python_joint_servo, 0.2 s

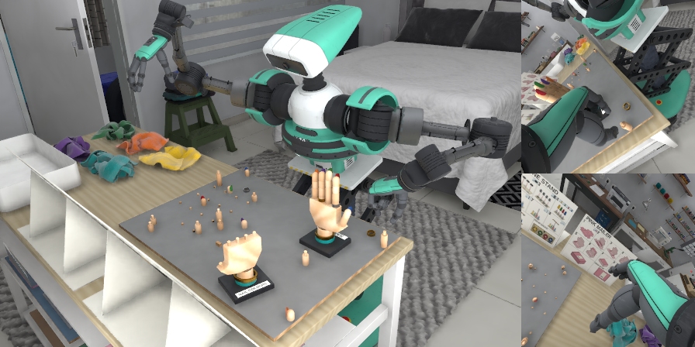R joints 119 63 -50 103 -95 112 -144, 462 -302 1193, 0 -1 -100, 100 0 0, 96, tips 15 -12 123, 21 106 124, 4 106 125, -13 107 122, -28 104 102. L joints 113 121 -92 126 131 -96 -86, 256 376 909, 1 -6 -100, 9 99 -6, 17, tips 15 -24 124, 15 -69 126, 6 -43 74, -10 -40 66, -21 -39 59. Torso joints 160. Base. Camera 1126 875 1512, -60 -67 -44, -72 69 -6
right.servo_j([2.081, 1.099, -0.872, 1.806, -1.663, 1.963, -2.517])
right.gripper.move(0.096)
right.move_thumb(0.015, -0.012, 0.123)
right.move_index(0.021, 0.106, 0.124)
right.move_middle(0.004, 0.106, 0.125)
right.move_ring(-0.013, 0.107, 0.122)
right.move_little(-0.028, 0.104, 0.102)
left.servo_j([1.977, 2.118, -1.603, 2.193, 2.279, -1.675, -1.493])
left.gripper.move(0.017)
left.move_thumb(0.015, -0.024, 0.124)
left.move_index(0.015, -0.069, 0.126)
left.move_middle(0.006, -0.043, 0.074)
left.move_ring(-0.010, -0.040, 0.066)
left.move_little(-0.021, -0.039, 0.059)
torso.move(0.160)
base.move(0.000, 0.000, 0.000)

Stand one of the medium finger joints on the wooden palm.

right.servo_j([2.060, 1.110, -0.870, 1.820, -1.663, 1.951, -2.514])
left.servo_j([1.976, 2.129, -1.673, 2.200, 2.231, -1.631, -1.523])
left.move_middle(0.006, -0.043, 0.075)
left.move_little(-0.022, -0.040, 0.059)
torso.move(0.164)
